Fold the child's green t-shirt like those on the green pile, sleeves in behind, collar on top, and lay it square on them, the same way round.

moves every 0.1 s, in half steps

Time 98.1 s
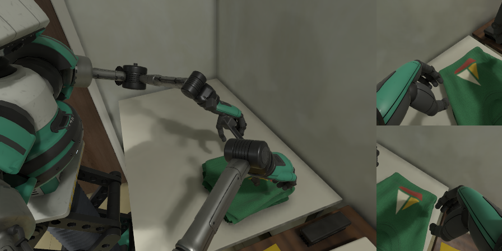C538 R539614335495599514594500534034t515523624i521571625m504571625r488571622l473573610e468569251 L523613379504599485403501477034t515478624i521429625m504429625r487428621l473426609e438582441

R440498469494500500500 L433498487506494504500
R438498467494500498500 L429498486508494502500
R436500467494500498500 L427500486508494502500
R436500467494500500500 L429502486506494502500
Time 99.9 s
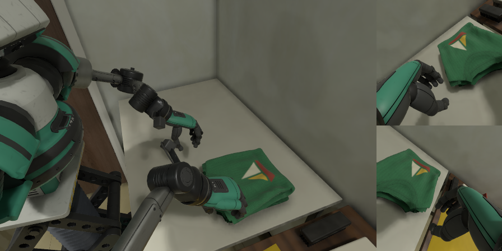C538 R508615318498600505595500533034t515523624i521571625m504571625r488571622l473573610e448560230 L488614373502600495405500468034t515478624i521429625m504429625r487428621l473426609e431587444

hold
R510506499498500500500t500494500i500506500m500506500r500506500l500507500 L510506508502500500500t500506500i500494500m500494500r500494500l500494500
R522512499496500498500t500489500i500511500m500511500r500512500l500509500 L517514517504500500500t500511500i500488500m500489500r500489500l500490500
R534520502496500498500m500510500r500510500l500509500 L527522525504500502500i500490500l500492500
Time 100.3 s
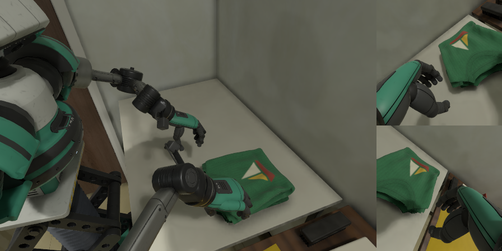C538 R510617318499600504594500533049t515515624i521579625m504579625r488580622l473580610e449561231 L491616375502600497405500468050t515485624i521421626m504421625r487420621l473419609e431587445

R538526502496500498500l500506499 L529526527504500502500l500494500
R542532502496500498500 L533532530
R544536502496500498500 L535536530504500500500e493496510
R544540502496500500500 L535540528504500500500e496496508
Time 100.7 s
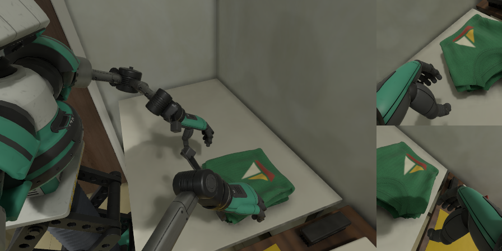C538 R519624318500600501594500533055t515512624i521582625m504582625r488583622l473585609e453565235 L498623381500600499405500468056t515489624i521418625m504418625r487417621l473415609e429587446

R544542504 L537542528
R544546504 L537546528
R546550506500500498500 L537548528
R542552506 L535552524
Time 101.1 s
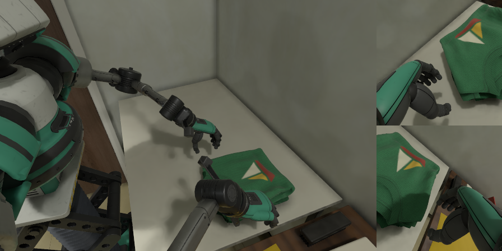C538 R529633319499600500594501533056t515512624i521582625m504582625r488583622l473585609e458570240 L505633387500600500405500468056t515489624i521418625m504418625r487417621l473415609e428587447

R536552506 L531554520
R524550503 L521552511
R514548503 L514548505
R506542504 L506544498
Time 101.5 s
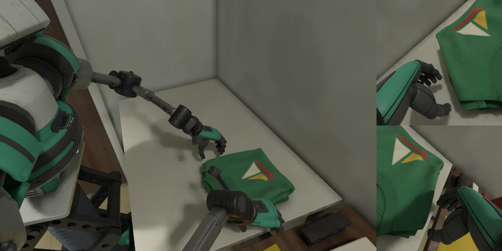C538 R533644320499600500594500533056t515512624i521582625m504582625r488583622l473585609e460575244 L510643389500600500405500468056t515489624i521418625m504418625r487417621l473415609e428590445

R502536504 L504538496
R498522508 L505522490e507504490
R495510512 L505508484
R495502514 L505500480
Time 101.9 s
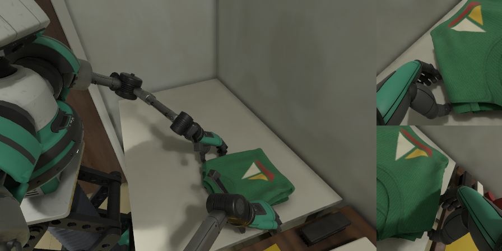C538 R533648322500600500594500533056t515512624i521582625m504582625r488583622l473585609e461577246 L510647387500600500405500468056t515489624i521418625m504418625r487417621l473415609e429592443

R493500514 L505500482
R495498514 L505500482
R495498512 L505498482
R495498510 L505498484
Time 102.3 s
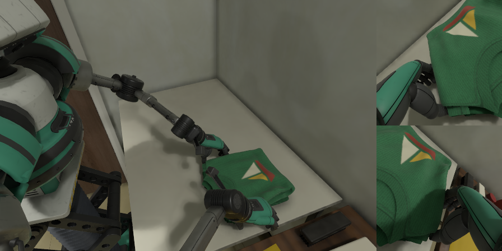C538 R532648324500600500594500533056t515512624i521582625m504582625r488583622l473585609e462578247 L511647384500600500405500468056t515489624i521418625m504418625r487417621l473415609e430593440

R495498510 L505498486
R495500510 L505500488
R498500508 L505500490
R498500506 L502500492
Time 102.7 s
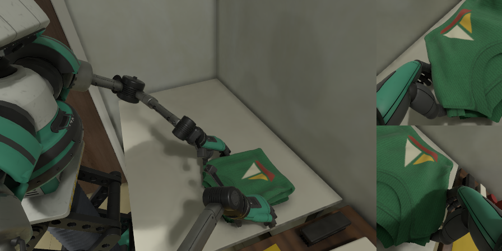C538 R531648326500600500594500533056t515512624i521582625m504582625r488583622l473585609e462579248 L512647381500600500405500468056t514489624i521418625m504418625r487417621l473415609e432593438

L502498494
L500498496
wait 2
Lt501500501i501499500
hold
R500500500
L500500500
hold
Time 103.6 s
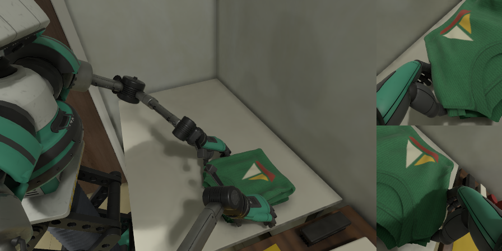C538 R531648326500600500594500533056t515512624i521582625m504582625r488583622l473585609e462579248 L513647380500600500405500468056t515489625i521417625m504418625r487417621l473415609e432593437

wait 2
Lt501500499
hold
R500500500t500497500i500503500m500503500r500503500l500503500 Lt500505499i500495500m500496500r500496500l500496500
R500500498t500490500i500510500m500508500r500509500l500508499 L500500502t500512500i500489500m500490500r500490500l500495499
R502500494t500482500i500517499m500513500r500513500l500511497 L498500506t500519499i500481499m500486500r500485500l500491497
R505500488t500480499i500519499m500516500r500516500l500512495 L495500512t500518499i500481498m500483500r500487500l500488495
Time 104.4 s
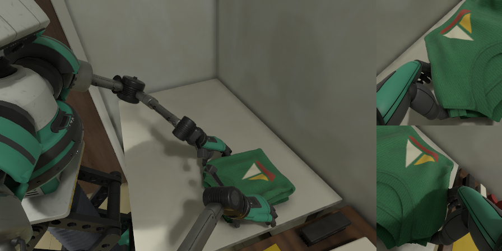C538 R531648326500600500594500533074t515502624i521592625m504590625r488591622l472593608e462579248 L512647381500600500405500468078t515500624i521406626m504408626r487408622l473411609e432593438

R505500484t500485498i500514499m500516500r500513500l499512495 L493498516t500513499i500487498m500485500r500489500l500488495
R505498480t500493499r500508500 L493498520i500495499
R507498478r500505500l500504498 L493500522r500494500l499494497
R509500476 L491500524i500501501r500496500
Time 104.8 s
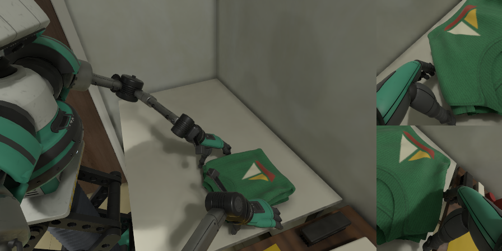C538 R532648323500600500594500533096t515487623i521605624m504605625r487604622l471604602e461578246 L511647384500600500405500468096t515512623i521393624m504394626r487397622l473399604e430593441

R507496476 L491496524
R503486480 L489484521e491486522
R499472482 L487472515
R495460484 L485462511
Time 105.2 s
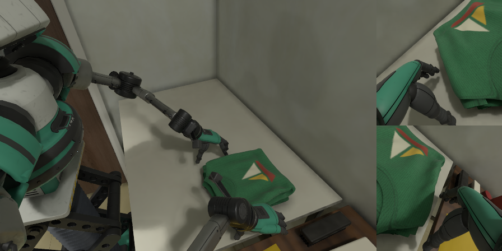C538 R533645318500600500594500533096t515487623i521605625m504606625r487606622l472605602e460575244 L509645389500600500405500468096t515513623i521396625m504393626r487393622l472396602e427591445

R489456487 L484456505
R484450491 L482450497
R478448493 L478448493498500500500
R472444493502500502500 L473446489
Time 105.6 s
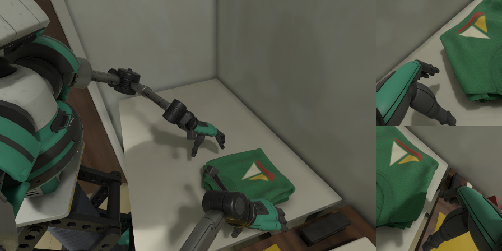C538 R531637316500600500594500533096t515487623i521605625m504606625r487606622l472605602e457571240 L506636389501600500405500468096t515513623i521396625m504393626r487393622l472396602e427588448

R466444492504500502500 L469444486496500500500
R462446492504500502500 L467446482e501484512
R460450492504500502500 L465448482496500500500
R456454492 L461454480
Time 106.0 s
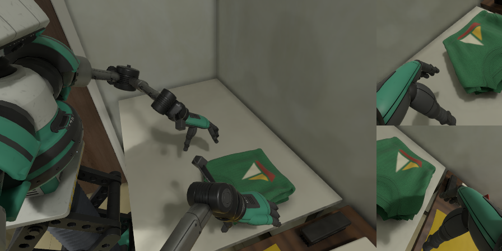C538 R523625314499600503595500533096t515487623i521605625m504606625r487606622l472605602e452565234 L499624385501600497405500468096t515513623i521396625m504393626r487393622l472396602e426586450

R454458492502500500500 L459458478498500500500
R452462494 L459462476
R452466496502500502500 L459466474
R452470498 L461470474
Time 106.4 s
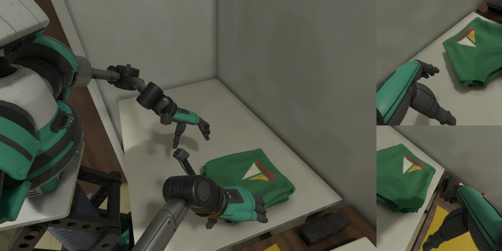C538 R514617313499600504595499532096t515487623i521605625m504606625r487606622l472605602e447560230 L490616381502600496405500467096t515513623i521396625m504393626r487393622l472396602e427585450

R454476498 L461476474498500500500
R458480498 L465480476
R466486498 L471486480
R480492499 L485492487
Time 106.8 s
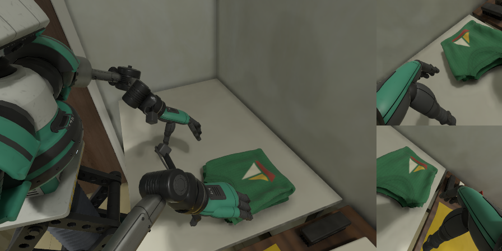C538 R505613313499600505595500532096t515487623i521605625m504606625r487606622l472605602e442556227 L483612376502600495406500467096t515513623i521396625m504393626r487393622l472396602e428586448

hold
hold
hold
hold
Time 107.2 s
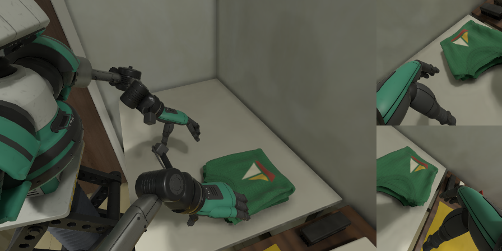C538 R504613312498600504595500532096t515487623i521605625m504606625r487606622l472605602e441556227 L483612375502600495405500467096t515513623i521396625m504393626r487393622l472396602e429586447

hold
hold
hold
hold
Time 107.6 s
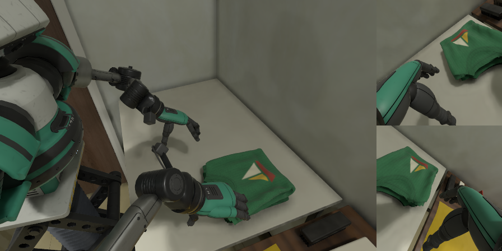C538 R504613312498600504595500532096t515487623i521605625m504606625r487606622l472605602e441556227 L483612375502600495405500467096t515513623i521396625m504393626r487393622l472396602e429586447

hold
hold
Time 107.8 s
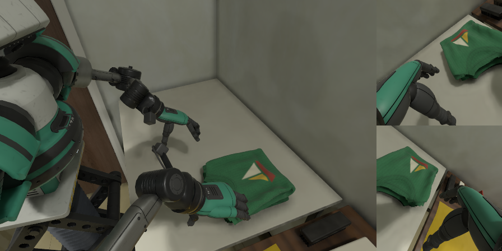C538 R504613312498600504595500532096t515487623i521605625m504606625r487606622l472605602e441556227 L483612375502600495405500467096t515513623i521396625m504393626r487393622l472396602e429586447

hold
hold
hold
hold
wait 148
done
